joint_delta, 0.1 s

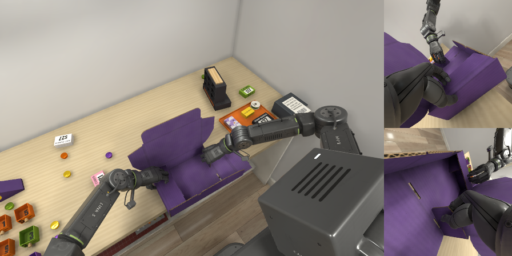R joints 73 56 -98 114 70 -30 -36, 473 -120 35, 43 0 -90, 0 100 0, 0, tips 15 35 104, 18 44 106, 5 43 105, -10 42 100, -24 39 92. L joints 79 51 -97 98 -55 46 112, 469 111 73, 2 -19 -98, 4 98 -19, 33, tips 13 -19 104, 18 -64 104, 3 -65 104, -10 -59 102, -23 -60 92. Torso joints 739. Base. Camera 102 182 865, 53 -32 -79, -54 -84 -2

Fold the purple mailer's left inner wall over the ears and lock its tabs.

R503495500492512496493500t505538472i497475486m499488493r500498499l501498500 L522488460512429474547485t501487497i500510500m500505500r500501500l500500500 T497 B500500500
